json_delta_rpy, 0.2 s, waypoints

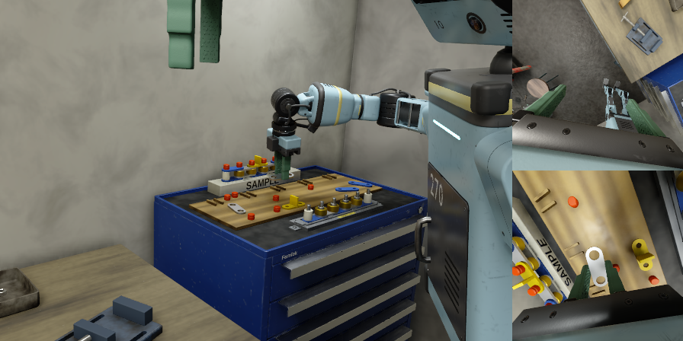R 389 -550 1040, -1 -14 -99, -56 82 -11, 27. L 440 362 1399, 0 0 -100, 0 -100 0, 110. Base. Camera 331 850 1418, 9 -96 -26, -99 -11 6

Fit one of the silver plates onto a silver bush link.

{"right": {"position": {"x": -43.5, "y": 44.2, "z": 6.6}, "rotation": {"roll": 2.9, "pitch": -0.2, "yaw": 4.6}, "grip": 0.00}, "left": {"position": {"x": -0.1, "y": 0.1, "z": -0.2}}}
